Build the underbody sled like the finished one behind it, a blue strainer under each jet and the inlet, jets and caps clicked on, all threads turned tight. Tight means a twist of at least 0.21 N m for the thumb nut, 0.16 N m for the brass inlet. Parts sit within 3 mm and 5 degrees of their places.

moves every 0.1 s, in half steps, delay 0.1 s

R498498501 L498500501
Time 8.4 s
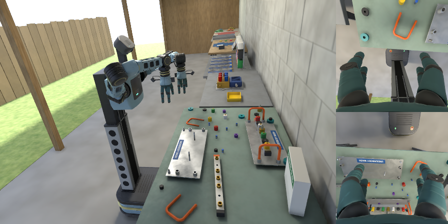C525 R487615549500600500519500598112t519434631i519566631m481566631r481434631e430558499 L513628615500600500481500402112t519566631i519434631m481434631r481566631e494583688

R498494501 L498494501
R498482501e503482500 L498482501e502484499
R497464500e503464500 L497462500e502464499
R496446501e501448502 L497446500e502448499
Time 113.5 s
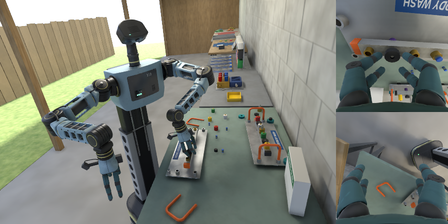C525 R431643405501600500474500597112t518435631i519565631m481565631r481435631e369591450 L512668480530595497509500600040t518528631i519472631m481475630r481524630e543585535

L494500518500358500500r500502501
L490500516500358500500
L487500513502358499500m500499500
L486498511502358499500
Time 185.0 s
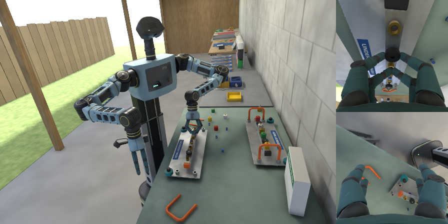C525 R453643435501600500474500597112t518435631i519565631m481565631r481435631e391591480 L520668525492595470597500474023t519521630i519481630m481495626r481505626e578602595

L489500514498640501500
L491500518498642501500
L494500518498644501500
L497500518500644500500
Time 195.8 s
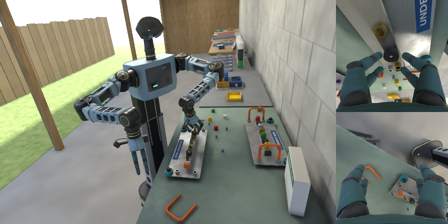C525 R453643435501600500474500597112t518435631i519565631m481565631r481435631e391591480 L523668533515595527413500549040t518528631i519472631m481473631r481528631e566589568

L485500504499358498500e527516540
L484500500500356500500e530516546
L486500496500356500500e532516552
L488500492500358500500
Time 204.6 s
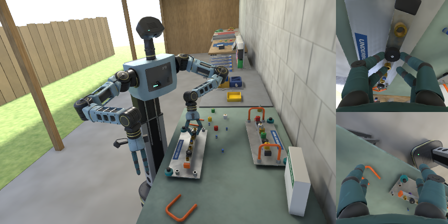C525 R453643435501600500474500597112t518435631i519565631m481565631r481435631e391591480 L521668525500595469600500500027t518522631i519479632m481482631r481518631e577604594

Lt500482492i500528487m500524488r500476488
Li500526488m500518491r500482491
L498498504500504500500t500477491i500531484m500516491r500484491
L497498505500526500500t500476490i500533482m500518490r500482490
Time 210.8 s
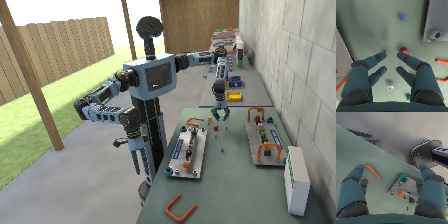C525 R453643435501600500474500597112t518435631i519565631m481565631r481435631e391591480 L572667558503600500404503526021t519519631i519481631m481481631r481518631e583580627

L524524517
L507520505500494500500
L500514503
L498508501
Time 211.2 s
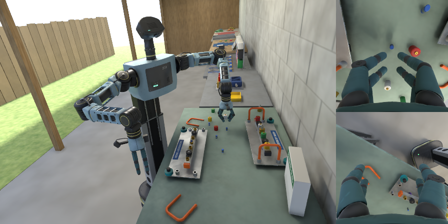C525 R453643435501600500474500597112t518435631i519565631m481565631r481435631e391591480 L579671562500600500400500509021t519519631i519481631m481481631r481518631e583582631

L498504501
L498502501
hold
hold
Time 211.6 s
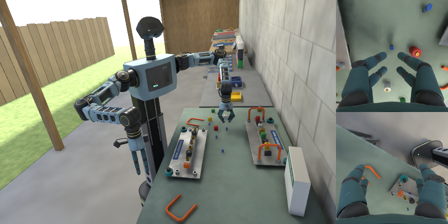C525 R453643435501600500474500597112t518435631i519565631m481565631r481435631e391591480 L579672562500600500400500509021t519519631i519481631m481481631r481518631e583582630

hold
hold
hold
L498500501
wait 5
L500514500
L501528502
L503544500
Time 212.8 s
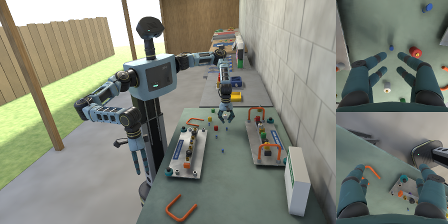C525 R453643435501600500474500597112t518435631i519565631m481565631r481435631e391591480 L578674561500600500400500509021t519519631i519481631m481481631r481518631e583582630

L501552502
L501548502
L500536503t500495500i500505500m500504500r500496500
L498520501
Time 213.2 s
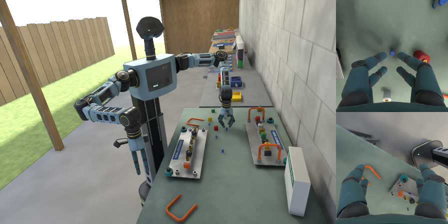C525 R453643435501600500474500597112t518435631i519565631m481565631r481435631e391591480 L579682561500600500400500509021t519519631i519481631m481481631r481518631e583585626

L498508501t500495500i500505500m500505500r500496500
Lt500495500i500505500m500505500r500496500
Lt500495500i500505500m500504500r500496500
Lt500501500i500501500m500505500r500496500
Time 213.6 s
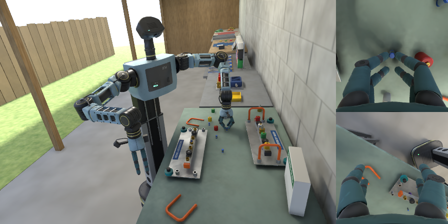C525 R453643435501600500474500597112t518435631i519565631m481565631r481435631e391591480 L579684561500600500400500509009t519513631i519487631m481487631r481513631e583586625

Lt500501499m500505500r500496500
Li500500499m500505500r500496500
Lm500505500r500496500
Lt500501500m500504500r500496500
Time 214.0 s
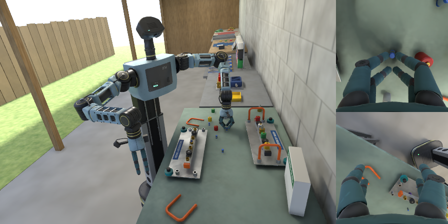C525 R453643435501600500474500597112t518435631i519565631m481565631r481435631e391591480 L579684561500600500400500509011t519514631i519487631m481493631r481509631e583586625

L500496503i500501500m500501500
L498484501t500495498i500510496m500508496r500492496
L493470498500494500500t500489496i500518492m500516491r500484491
L467454485500476500500t500485494i500522489m500522487r500479488
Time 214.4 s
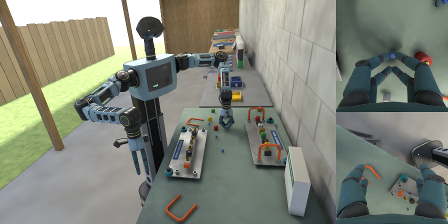C525 R453643435501600500474500597112t518435631i519565631m481565631r481435631e391591480 L579683561500600500400500509008t519513630i519489630m481494631r481506631e583586625

L436446469500452500500i500520490m500521488
L405446453500426500500e507488455
L385448441500410500500
L374452438500400500500
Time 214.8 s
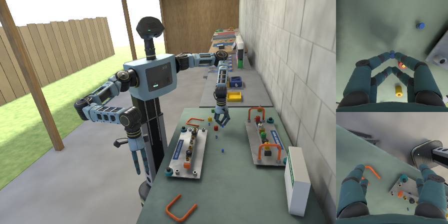C525 R453643435500600500474500597112t518435631i519565631m481565631r481435631e391591480 L568674556500600499402500478006t519512630i519490630m481495630r481506630e584584624

L368452437501396502500
L366454444501396502500
L364454454498396501500
L365456471498402501500e480504400
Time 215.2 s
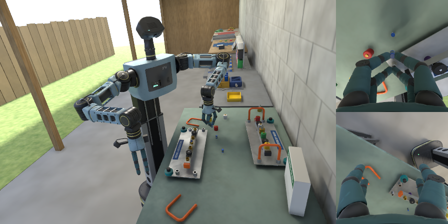C525 R453643435500600500474500597112t518435631i519565631m481565631r481435631e391591480 L545666545501600500432501427006t519512630i519490630m481495630r481506630e584584608

L372460486498408501500
L391472496498424501500
L416488501500440503500
L448506503500462503500
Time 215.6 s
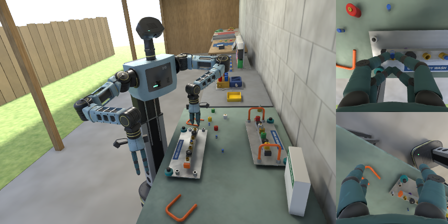C525 R453643435501600500474500597112t518435631i519565631m481565631r481435631e391591480 L524659542501600500477500403006t519512630i519490630m481495630r481506630e580585591

L477516503
L493520504
L500516503
L500510503
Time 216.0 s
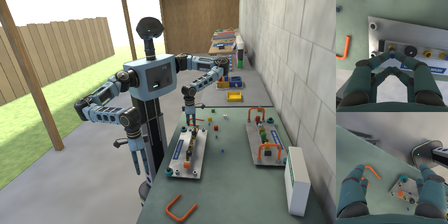C525 R453643435501600500474500597112t518435631i519565631m481565631r481435631e391591480 L519662542500600500489500401006t519512630i519490630m481495630r481506630e578588587

hold
L500502503
hold
hold
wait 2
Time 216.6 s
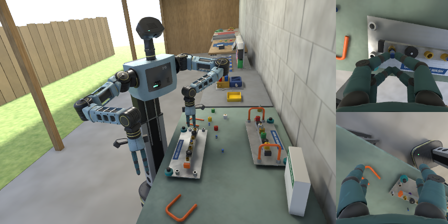C525 R453643435501600500474500597112t518435631i519565631m481565631r481435631e391591480 L519663542500600500489500401006t519512630i519490630m481495630r481506630e578589587

L503500503
hold
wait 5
L501504504
L501508504
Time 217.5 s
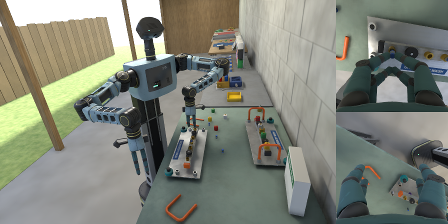C525 R453643435501600500474500597112t518435631i519565631m481565631r481435631e391591480 L519663542500600500489500401006t519512630i519490630m481495630r481506630e578589587

L501512504
L500512503
L500512503
L500510503
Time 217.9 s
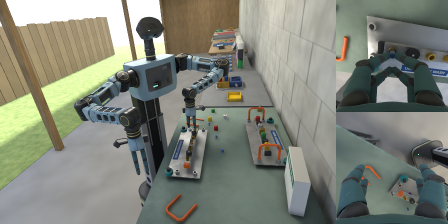C525 R453643435501600500474500597112t518435631i519565631m481565631r481435631e391591480 L519665542500600500489500401006t519512630i519490630m481495630r481506630e578590587

hold
hold
hold
L500504503
L500508503t500490496i500515493m500515492r500485492
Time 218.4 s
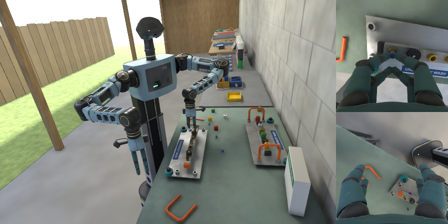C525 R453643435501600500474500597112t518435631i519565631m481565631r481435631e391591480 L519666542500600500489500401006t519512630i519490630m481495630r481506630e578590587

L500508503500498500500t500497499i500505498m500505498r500495498
Lt500501500i500499500m500499500r500501500
Lt500503500i500497500m500497500r500503500
Lt500505500i500495500m500495500r500505500
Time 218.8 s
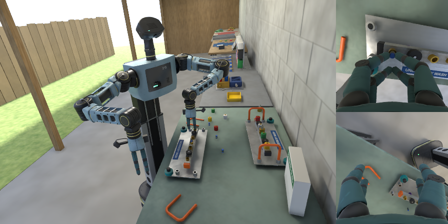C525 R453643435501600500474500597112t518435631i519565631m481565631r481435631e391591480 L519667542500600500490500400009t519513630i519488631m481494631r481507631e578591587

hold
L501498502t500501500i500498500m500492500r500507500
L503482503i500499500m500493500r500506500
L508466504500498500500t500505500i500494500m500489500r500510500
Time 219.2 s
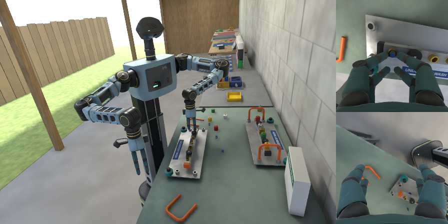C525 R453643435501600500474500597112t518435631i519565631m481565631r481435631e391591480 L519667542500600500490500400017t519517630i519484631m481487631r481513631e578591587

L539450507499488498500t500511500i500488500m500486500r500513500
L577448509499476498500t500510500
L619462513497462500500t500506500r500507500
L646482520497454500500t500502501
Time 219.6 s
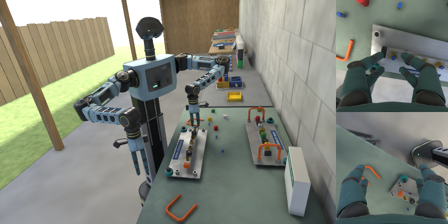C525 R453643435501600500474500597112t518435631i519565631m481565631r481435631e391591480 L527659542500600499499499400037t519527630i519474631m481474631r481526631e581587592

L657496532497448500500e518482627
L657500547497446500500e507484629
L653502564497444500500e495488630
L646504577497444500500e485492631
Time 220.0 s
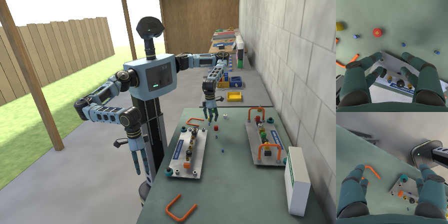C525 R453643435501600500474500597112t518435631i519565631m481565631r481435631e391591480 L554658548500600497529498404039t519528631i519472631m481472631r481528631e585584614

L642504585497444500500e477492620
L640504590497444500500
L641504591497442500500
L641504591497442500500
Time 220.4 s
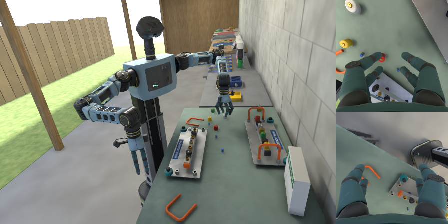C525 R453643435501600500474500597112t518435631i519565631m481565631r481435631e391591480 L579659562500600495559496419039t519528631i519472631m481472631r481528631e581582636

L640502590498442501500
L642502588497444503500
L640504590497444503500
L643504590497444503500
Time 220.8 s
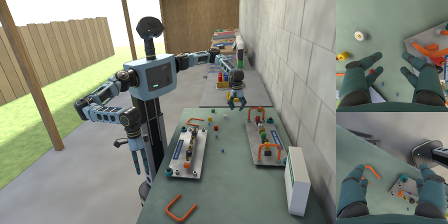C525 R453643435501600500474500597112t518435631i519565631m481565631r481435631e391591480 L604659577500600493583496444039t519528631i519472631m481472631r481528631e576582648

L640502590498444501500
L640502590498444501500
L640502587498444501500
L639504588497444503500
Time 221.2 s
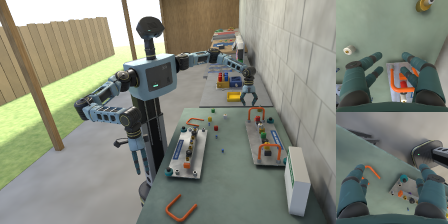C525 R453643435501600500474500597112t518435631i519565631m481565631r481435631e391591480 L628660592500600491597498474039t519528631i519472631m481472631r481528631e575582648

L630506580497448503500e531508431
L615512571497454500500
L586528551499466498500
L555548533500478497500
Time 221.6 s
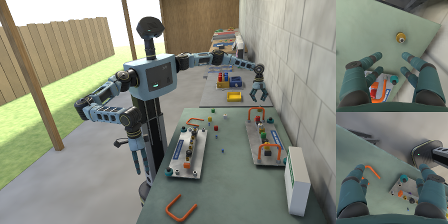C525 R453643435500600500474500597112t518435631i519565631m481565631r481435631e391591480 L650661605500599489600501504039t519528631i519472631m481472631r481528631e580584638

L525552515
L509544505
L500528500502498499500
L499516498
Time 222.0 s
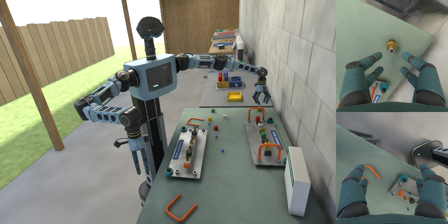C525 R453643435500600500474500597112t518435631i519565631m481565631r481435631e391591480 L655670608501599489599500511039t519528631i519472631m481472631r481528631e583590627

hold
hold
hold
hold
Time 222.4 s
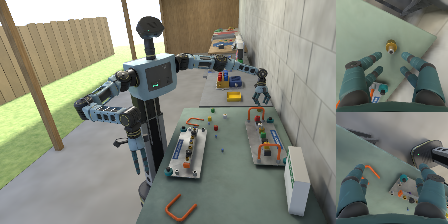C525 R453643435500600500474500597112t518435631i519565631m481565631r481435631e391591480 L656671608501599489599500512039t519528631i519472631m481472631r481528631e583592624

hold
hold
L494496499
L493496498
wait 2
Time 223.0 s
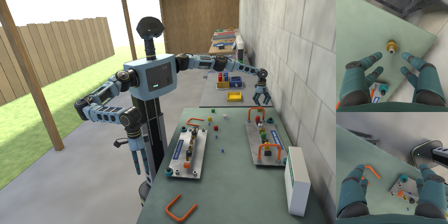C525 R453643435500600500474500597112t518435631i519565631m481565631r481435631e391591480 L655671608501599489599500512039t519528631i519472631m481472631r481528631e583591625

hold
L497498503
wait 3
L496512501
L496528501
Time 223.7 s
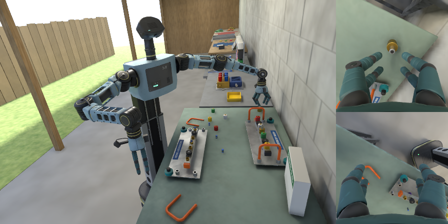C525 R453643435500600500474500597112t518435631i519565631m481565631r481435631e391591480 L655671608501599489599500512039t519528631i519472631m481472631r481528631e583591626

L497546500
L497550500e490564418
L494538499e489556426
L493520501
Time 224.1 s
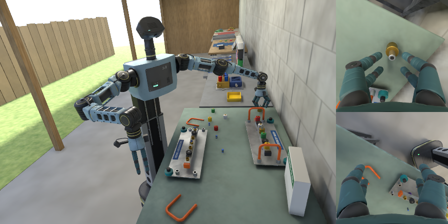C525 R453643435500600500474500597112t518435631i519565631m481565631r481435631e391591480 L655678608501599489599500512039t519528631i519472631m481472631r481528631e582597619

hold
hold
hold
hold
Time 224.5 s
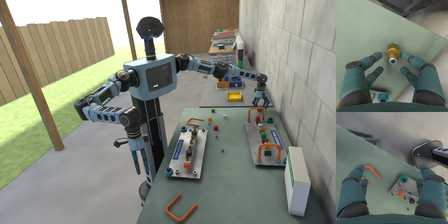C525 R453642435501600500474500597112t518435631i519565631m481565631r481435631e391591480 L655680608501599489599500512039t519528631i519472631m481472631r481528631e581601613

hold
hold
R498506501 L496504501e500508497
R498514501e503516497 L496514501e500516497
R498518501e503520497 L497518503e499518498
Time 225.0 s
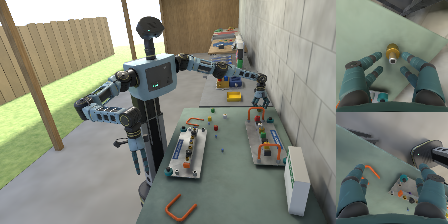C525 R453643435501600500474500597112t518435631i519565631m481565631r481435631e391591480 L655681608501599489599500512039t519528631i519472631m481472631r481528631e581602613

R498512501e502516499 Le499512498
hold
L497498500
hold
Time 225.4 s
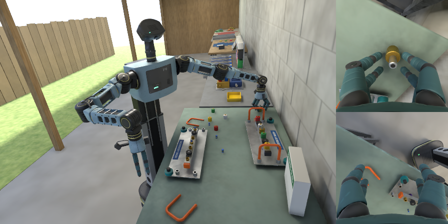C525 R453645435501600500474500597112t518435631i519565631m481565631r481435631e391594480 L655683608501599489599500512039t519528631i519472631m481472631r481528631e581604613

hold
Lt500498499m500501500r500499500
Lt500487499i500511500m500512500r500489500
Lt500488500e501494520
Lt500493500i500511500m500511500r500489500
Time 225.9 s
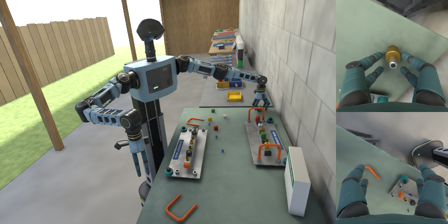C525 R453645435500600500474500597112t518435631i519565631m481565631r481435631e391594480 L655683608501599489599500512033t519524631i519474631m481475631r481525631e581604613

Lt500499499i500505499m500504499r500497499
Lt500491495i500517493m500512494r500488494
Lt500483492i500527487m500521488r500479489
L496498501t500481492i500527487m500521489r500479489
